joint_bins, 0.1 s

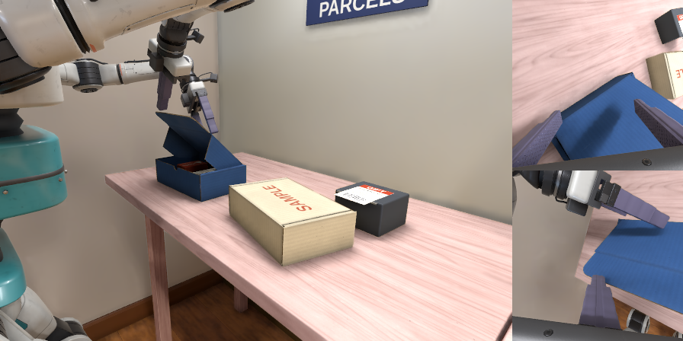R joints 112 20 -97 98 112 -52 75, 445 108 1047, 12 57 -81, 6 -82 -56, 0. L joints 84 26 -74 57 105 -84 8, 601 104 938, -2 -51 -86, -35 -80 49, 126. Torso joints 327. Base. Camera -12 -723 1110, 68 68 -27, 71 -71 1

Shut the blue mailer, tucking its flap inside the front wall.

128 128 128 127 128 128 128 1 127 124 129 125 128 129 126 251 128 128 128 128
